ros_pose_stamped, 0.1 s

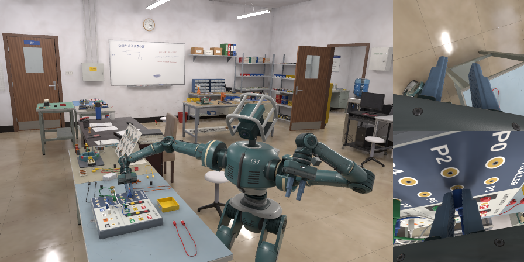R 305 -632 69, 33 57 -75, -87 49 -1, 12. L 388 332 376, 44 -1 -90, 50 -83 25, 30. Base. Camera 1411 595 846, -80 -55 -23, -57 82 2
right_pose: {position: {x: 0.3046, y: -0.6316, z: 0.0686}, orientation: {x: -0.473, y: 0.807, z: 0.175, w: 0.308}}
right_gripper: {position: 0.0118}
left_pose: {position: {x: 0.3883, y: 0.3319, z: 0.3757}, orientation: {x: 0.932, y: 0.283, z: 0.216, w: 0.069}}
left_gripper: {position: 0.0297}
base: {forward: 0.0000, left: 0.0000, turn_left: 0.000}

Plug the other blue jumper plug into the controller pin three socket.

right_pose: {position: {x: 0.3038, y: -0.6313, z: 0.0541}, orientation: {x: -0.474, y: 0.809, z: 0.175, w: 0.301}}
right_gripper: {position: 0.0000}
left_pose: {position: {x: 0.3895, y: 0.3302, z: 0.3759}, orientation: {x: 0.932, y: 0.282, z: 0.215, w: 0.067}}
